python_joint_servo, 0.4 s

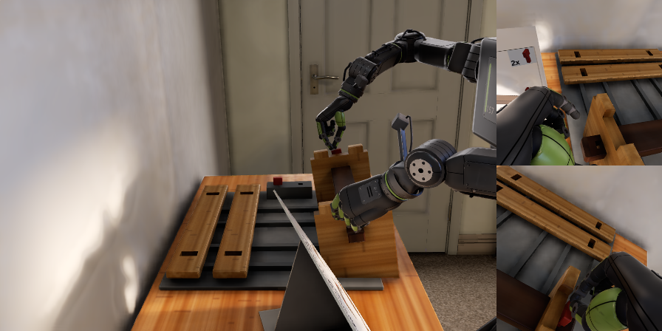R joints 105 73 -110 126 66 -59 69, 432 -253 197, -8 19 -98, 99 -7 -9, 0, tips 15 44 122, 18 53 125, 6 44 69, -9 40 61, -21 40 55. L joints 64 73 -73 118 -98 39 -120, 448 185 193, -11 -67 -73, -99 1 14, 44, tips 15 -6 124, 15 -87 125, 6 -43 74, -10 -40 66, -21 -39 60. Torso joints 450. Base. Camera 626 1030 599, 4 -94 -33, -100 -2 -6
right.servo_j([1.839, 1.276, -1.924, 2.206, 1.147, -1.030, 1.202])
right.gripper.move(0.000)
right.move_thumb(0.015, 0.044, 0.122)
right.move_index(0.018, 0.053, 0.125)
right.move_middle(0.006, 0.044, 0.069)
right.move_ring(-0.009, 0.040, 0.061)
right.move_little(-0.021, 0.040, 0.055)
left.servo_j([1.109, 1.276, -1.272, 2.065, -1.707, 0.673, -2.096])
left.gripper.move(0.044)
left.move_thumb(0.015, -0.006, 0.124)
left.move_index(0.015, -0.087, 0.125)
left.move_middle(0.006, -0.043, 0.074)
left.move_ring(-0.010, -0.040, 0.066)
left.move_little(-0.021, -0.039, 0.060)
torso.move(0.450)
base.move(0.000, 0.000, 0.000)

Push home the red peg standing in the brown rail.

right.servo_j([1.838, 1.275, -1.925, 2.209, 1.149, -1.037, 1.202])
right.move_thumb(0.016, 0.053, 0.119)
right.move_index(0.019, 0.040, 0.119)
right.move_middle(0.006, 0.044, 0.066)
right.move_ring(-0.010, 0.040, 0.058)
right.move_little(-0.021, 0.041, 0.052)
left.servo_j([1.109, 1.277, -1.272, 2.066, -1.706, 0.672, -2.097])
left.move_thumb(0.015, -0.007, 0.124)
left.move_ring(-0.010, -0.040, 0.065)
left.move_little(-0.021, -0.039, 0.059)
